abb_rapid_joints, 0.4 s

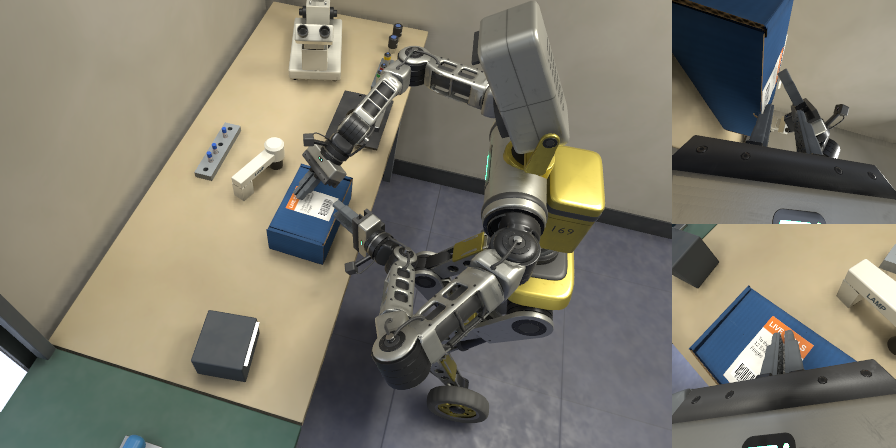R joints 86 25 -89 99 -120 51 39, 530 43 102, 50 50 -71, 70 -71 0, 5. L joints 85 58 -122 138 -42 -53 26, 421 84 117, 82 -57 -8, 9 -1 100, 29. Torso joints 320. Base. Camera 270 835 1112, 12 -58 -81, -97 -24 3
T_ROB_R: MoveAbsJ [85.7,25.4,-89.3,99.3,-120.1,51.2,38.6], vmax, fine, tool0;
T_ROB_R: g_MoveTo 4.9;
T_ROB_L: MoveAbsJ [84.6,58.1,-122.3,138.4,-41.8,-53.4,25.6], vmax, fine, tool0;
T_ROB_L: g_MoveTo 29.1;
Set_torso [320.3];
Set_base [0.0,0.0,0.0];

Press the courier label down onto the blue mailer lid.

T_ROB_R: MoveAbsJ [85.2,26.8,-89.0,106.9,-124.2,54.7,45.0], vmax, fine, tool0;
T_ROB_R: g_MoveTo 7.4;
T_ROB_L: MoveAbsJ [88.7,78.4,-120.1,138.7,-48.8,-33.0,32.9], vmax, fine, tool0;
T_ROB_L: g_MoveTo 29.6;
Set_base [-0.1,0.0,0.0];
